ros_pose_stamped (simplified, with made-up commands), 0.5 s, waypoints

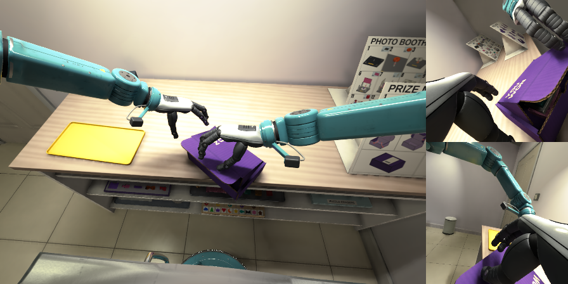R 374 26 174, -35 54 -76, 37 83 42, 40, tips 14 20 124, 22 74 125, 4 74 125. L 515 107 126, -7 -26 -96, -45 87 -20, 92, tips 15 7 124, 22 -100 126, 4 -100 125. Base. Head 5 54. Camera 152 6 564, 58 5 -81, 8 -100 0
right_pose: {position: {x: 0.3742, y: 0.0259, z: 0.1735}, orientation: {x: -0.134, y: -0.929, z: -0.261, w: 0.226}}
right_gripper: {position: 0.0395}
right_thumb: {thumb_x: 0.0144, thumb_y: 0.0196, thumb_z: 0.1241}
right_index: {index_x: 0.0215, index_y: 0.0742, index_z: 0.1253}
right_middle: {middle_x: 0.0043, middle_y: 0.0741, middle_z: 0.1254}
left_pose: {position: {x: 0.5147, y: 0.1069, z: 0.1261}, orientation: {x: 0.227, y: -0.964, z: 0.120, w: 0.063}}
left_gripper: {position: 0.0919}
left_thumb: {thumb_x: 0.0147, thumb_y: 0.0068, thumb_z: 0.1241}
left_index: {index_x: 0.0216, index_y: -0.1001, index_z: 0.1256}
left_middle: {middle_x: 0.0042, middle_y: -0.1000, middle_z: 0.1254}
base: {forward: 0.0000, left: 0.0000, turn_left: 0.000}
head: {pan: 0.079, tilt: 0.948}

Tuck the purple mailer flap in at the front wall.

right_pose: {position: {x: 0.3739, y: 0.0263, z: 0.1728}, orientation: {x: -0.131, y: -0.929, z: -0.264, w: 0.224}}
right_gripper: {position: 0.0412}
right_thumb: {thumb_x: 0.0145, thumb_y: 0.0187, thumb_z: 0.1244}
right_index: {index_x: 0.0215, index_y: 0.0744, index_z: 0.1254}
right_middle: {middle_x: 0.0043, middle_y: 0.0745, middle_z: 0.1258}
left_pose: {position: {x: 0.4559, y: 0.1179, z: 0.1261}, orientation: {x: 0.217, y: -0.958, z: 0.180, w: 0.060}}
left_gripper: {position: 0.0926}
left_thumb: {thumb_x: 0.0153, thumb_y: 0.0075, thumb_z: 0.1248}
left_index: {index_x: 0.0216, index_y: -0.1000, index_z: 0.1256}
left_middle: {middle_x: 0.0042, middle_y: -0.1002, middle_z: 0.1254}
base: {forward: 0.0000, left: 0.0005, turn_left: 0.000}
head: {pan: 0.078, tilt: 0.949}
